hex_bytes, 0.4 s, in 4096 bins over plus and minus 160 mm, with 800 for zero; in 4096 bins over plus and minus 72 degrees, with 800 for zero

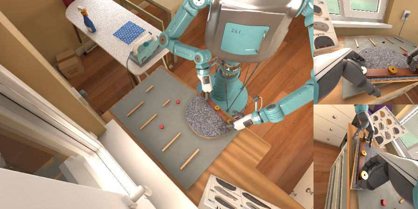R 161 976 569, -1 100 0, 11 0 -99, 35, tips 16 22 125, 24 72 126, 6 72 125. L 256 986 408, -47 72 51, 70 -5 72, 71, tips 15 13 123, 15 -104 124, 6 -43 74. Base. Camera 1043, -11 88 47, 99 12 0

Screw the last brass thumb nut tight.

7ED7F0803804806317A258008008008008008008008008008008008008008008003D4800800800800800800800800800800800800
